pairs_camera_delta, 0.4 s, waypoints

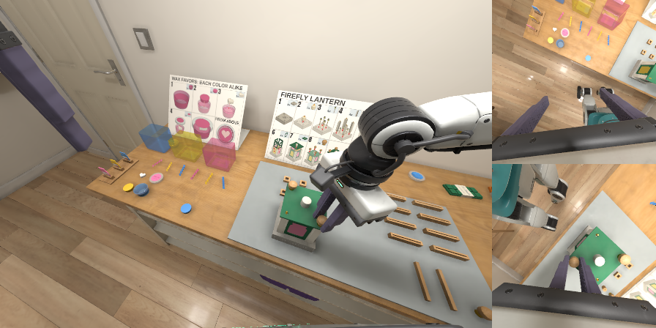R 185 136 394, 0 70 71, -23 -70 68, 24. L -300 -23 218, 0 70 71, 98 -16 15, 128. Base. Camera 543, 0 -70 -72

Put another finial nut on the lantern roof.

R: position x=+0 y=-5 z=-5 rotation rx=+0.0 ry=+0.2 rz=+0.2 grip=+18 | base forward=+0 left=+0 turn_left=+0.0
